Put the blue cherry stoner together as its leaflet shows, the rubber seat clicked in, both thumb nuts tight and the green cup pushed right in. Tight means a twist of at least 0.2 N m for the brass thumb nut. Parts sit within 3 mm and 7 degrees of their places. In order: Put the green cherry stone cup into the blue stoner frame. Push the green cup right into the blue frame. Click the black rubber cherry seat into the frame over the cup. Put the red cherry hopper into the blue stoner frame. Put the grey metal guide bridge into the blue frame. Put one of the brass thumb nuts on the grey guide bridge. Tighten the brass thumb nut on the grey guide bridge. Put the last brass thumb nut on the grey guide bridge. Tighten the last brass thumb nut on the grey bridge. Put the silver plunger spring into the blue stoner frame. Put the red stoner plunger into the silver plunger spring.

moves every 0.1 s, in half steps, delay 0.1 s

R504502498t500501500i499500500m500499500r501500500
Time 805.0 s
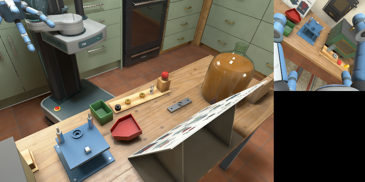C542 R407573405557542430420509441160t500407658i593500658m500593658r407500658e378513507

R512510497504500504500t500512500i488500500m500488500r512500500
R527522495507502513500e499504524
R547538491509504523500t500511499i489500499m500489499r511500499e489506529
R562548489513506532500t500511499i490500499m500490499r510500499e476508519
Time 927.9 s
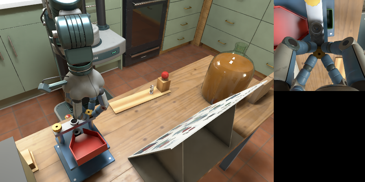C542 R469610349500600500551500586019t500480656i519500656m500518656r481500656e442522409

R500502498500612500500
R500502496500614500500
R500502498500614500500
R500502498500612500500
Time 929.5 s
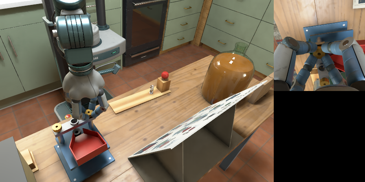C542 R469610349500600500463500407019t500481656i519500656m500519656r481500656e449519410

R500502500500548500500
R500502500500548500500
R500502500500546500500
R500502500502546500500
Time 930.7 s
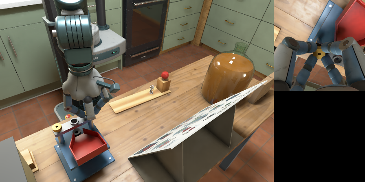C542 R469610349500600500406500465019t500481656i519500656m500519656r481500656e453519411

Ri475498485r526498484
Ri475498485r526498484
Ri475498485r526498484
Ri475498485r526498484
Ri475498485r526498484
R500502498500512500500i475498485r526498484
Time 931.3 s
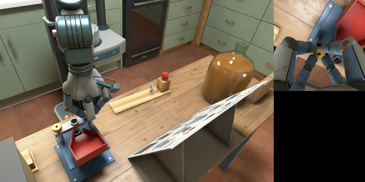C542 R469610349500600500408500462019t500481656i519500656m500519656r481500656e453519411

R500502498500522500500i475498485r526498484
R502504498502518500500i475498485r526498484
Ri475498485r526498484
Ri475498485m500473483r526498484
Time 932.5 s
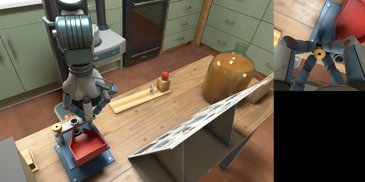C542 R469610349500600500404500471032t500474656i525500656m500525657r475500656e453519411

hold
Ri504500501m500503501
R502494498m500502500
R502472498t500499500
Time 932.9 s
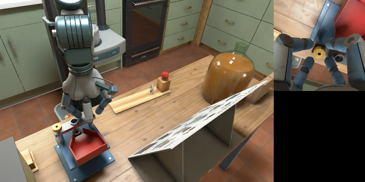C542 R469609349500600500404500471040t500471657i530500657m500530657r470500657e453519411

R511456509496496500500
R530450536486488496500
R553460566476478495500
R571482588467466492500m500499500
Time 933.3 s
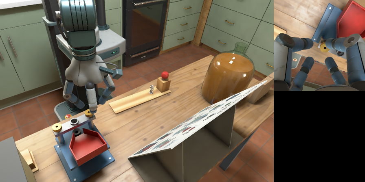C542 R477599359503599488408498461042t500470657i530500657m500531657r470500657e452514424

R579504599461460490500
R581518604459460487500e430508641
R568522592467466488500e429520609
R545522561483474492500
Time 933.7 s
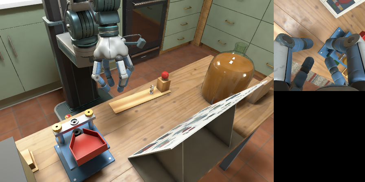C542 R493601378517592464421491439041t500470657i530500657m500530657r470500657e443514449

R530518536492482495500
R525514527496488498500e449510506
R525514529496488500500e434504479
R523514529496488500500e435502469
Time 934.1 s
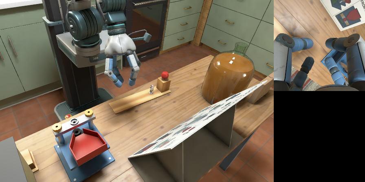C542 R498603384521590462427489433041t500470657i530500657m500530657r470500657e437515449

R527514531498486498500e449500472
R547524552508476505500e484494466
R568538574518466516500e527490461
R579550587525460525500e566494465
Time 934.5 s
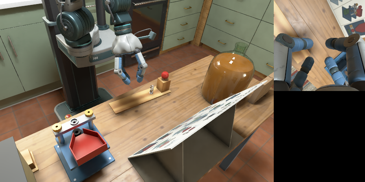C542 R509610397522594473442490419041t500470657i530500657m500530657r470500657e438513440

R579556589529458529500e591500474
R571564580527460529500
R563570567525464529500
R545568547520470522500
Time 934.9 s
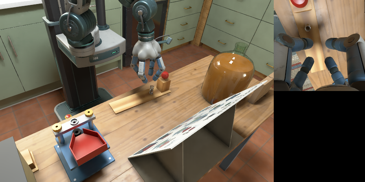C542 R521621413507600493466496406041t500470657i530500657m500530657r470500657e464515433

R529560527514476516500
R513538511507486509500
R506516503
hold
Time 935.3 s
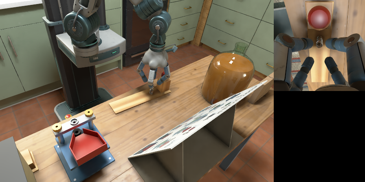C542 R525629417499600500477500403041t500470657i530500657m500530657r470500657e475518431

hold
hold
R502520498
R504536500
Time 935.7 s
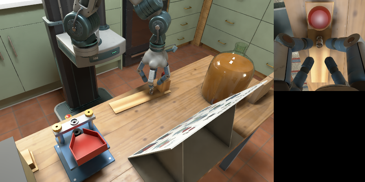C542 R525630417500600500477500403041t500470657i530500657m500530657r470500657e476518431

R504550500
R504556500t500504500i495500500m500496500r505500500
R502550498
R502538498t500504500i495500500m500496500
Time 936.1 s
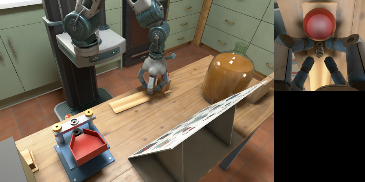C542 R525641417499600500477500403035t500473657i526500657m500527657r474500657e483522429

R502522498t500501500i498500499r502500499
Rt500504498i492500497m500492497r508500497
Rt500501500i497500499m500498499r503500499
Rt500504499i493500498m500493498r507500498
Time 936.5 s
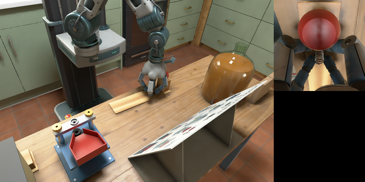C542 R525643417500600500477500403027t500476656i521500656m500522656r479500656e484522428

Rt500507502i494500502m500493502r506500502
Rt500509501i493500502m500492502r507500502
Rt500501500i499500500m500500501r500500501
Rt500503497i493500496m500494496r507500496
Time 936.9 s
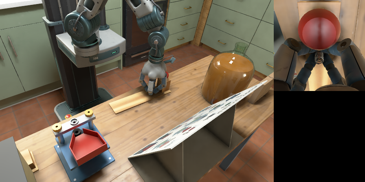C542 R525643417500600500477500403015t500482658i517500658m500517658r483500658e484522428

Rt500507494i486500491m500487491r514500491
Rt500509495i485500491m500486491r515500491
Ri486500492m500488493
Rt500506497
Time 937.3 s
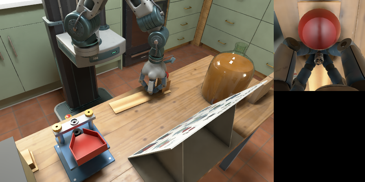C542 R525643417500600500477500403012t500484655i515500655m500515655r484500656e484522428

hold
hold
R500484498
R500462498
R495438493498504496500
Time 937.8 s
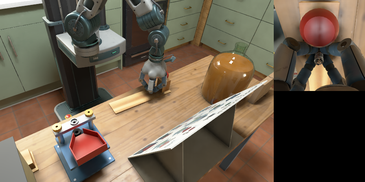C542 R525639417500600500477500403012t500484655i515500655m500515655r484500655e481521429

R486426482495510493500
R466420464488524485500
R447424448483538476500
R433432434481546472500
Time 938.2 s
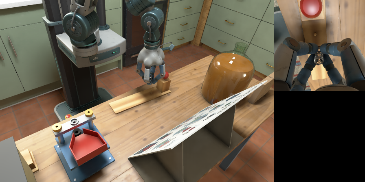C542 R519622411511599491461496408012t500484655i515500655m500515655r484500655e460514434

R428444427481548474500e348490525
R426452423480548478500e365498517
R422456421484546482500e381500519
R425458419486546482500e399500525
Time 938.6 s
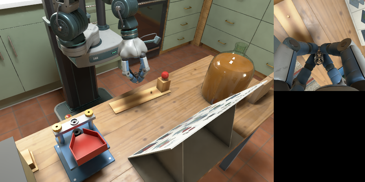C542 R502610395521594472431494428012t500484655i515500655m500515655r484500655e436513437

R425462419486546484500
R423468419484546484500
R421472417484544484500
R421472415488544483500
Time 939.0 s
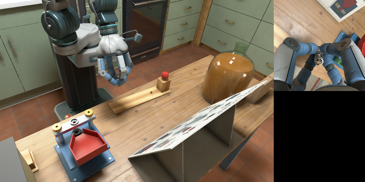C542 R486602378520587455411497455012t500484655i515500655m500515655r484500655e424513442

R421474415494544483500
R423476415512542485500e475498509
R421480413532540485500e489500487
R423484415538536482500e493504469
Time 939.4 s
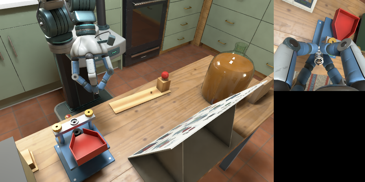C542 R468597361516589456402510485012t500484655i515500655m500515655r484500655e422513441

R432490422534532482500
R445500437528526483500
R457508453520520486500
R477510473511512493500
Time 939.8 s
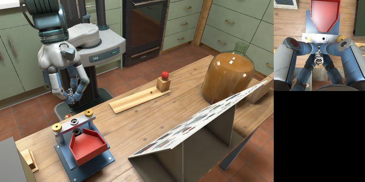C542 R455596347520594473403524509012t500484655i515500655m500515655r484500655e422515429

hold
hold
hold
hold
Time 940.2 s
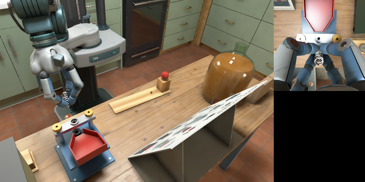C542 R455596347520594473403524510012t500484655i515500655m500515655r484500655e422515428

R509518489
R516532482498500498500i486500492m500489494
R519540478
R516540480
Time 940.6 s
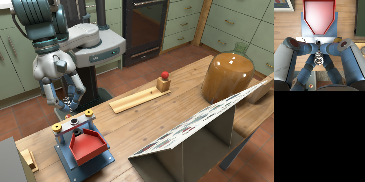C542 R457602344521594473404525510012t500484655i515500655m500515655r484500655e423517424

R512534485
R507526491
R502518496
R500516498
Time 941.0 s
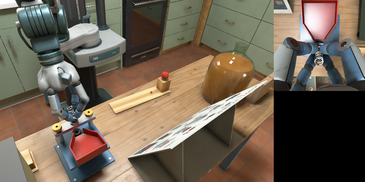C542 R459607343521594472404525510012t500484655i515500655m500515655r484500655e425518420

R500512500502500502500
R498508502506500505500
R500506498511500507500
R503506494517500512500
